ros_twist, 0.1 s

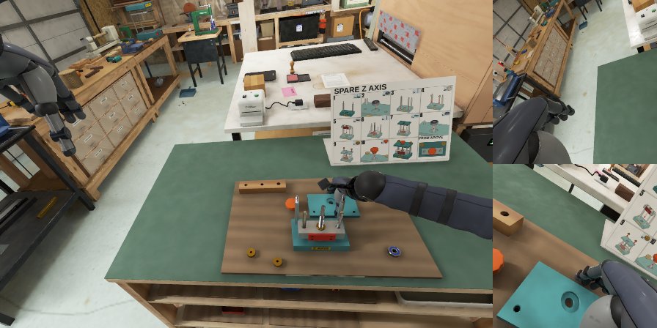R 534 -303 28, 9 13 -99, 85 -53 1, 96, tips 15 -9 124, 21 103 125, 4 104 126, -12 104 121, -27 99 105. L 583 222 497, 0 0 -100, -100 0 0, 96, tips 15 12 123, 21 -106 124, 4 -106 125, -13 -107 122, -28 -104 102. Base. Camera 188 97 646, 72 -26 -64, -44 -89 -13

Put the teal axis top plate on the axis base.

right_twist: {linear: {x: 0.000, y: 0.000, z: 0.000}, angular: {x: 0.00, y: 0.00, z: 0.00}}
right_gripper: {position: 0.090}
right_thumb: {thumb_x: 0.000, thumb_y: 0.080, thumb_z: 0.010}
right_index: {index_x: 0.000, index_y: -0.051, index_z: 0.008}
right_middle: {middle_x: 0.003, middle_y: -0.036, middle_z: -0.001}
right_ring: {ring_x: 0.000, ring_y: -0.050, ring_z: 0.000}
right_little: {little_x: -0.003, little_y: -0.076, little_z: 0.049}
left_twist: {linear: {x: 0.000, y: 0.000, z: 0.000}, angular: {x: 0.00, y: 0.00, z: 0.00}}
left_gripper: {position: 0.096}
left_thumb: {thumb_x: 0.000, thumb_y: 0.000, thumb_z: 0.000}
left_index: {index_x: 0.000, index_y: 0.000, index_z: 0.000}
left_middle: {middle_x: 0.000, middle_y: 0.000, middle_z: 0.000}
left_ring: {ring_x: 0.000, ring_y: 0.000, ring_z: 0.000}
left_little: {little_x: 0.000, little_y: 0.000, little_z: 0.000}
cmd_vel: {linear: {x: 0.000, y: 0.000}, angular: {z: 0.00}}
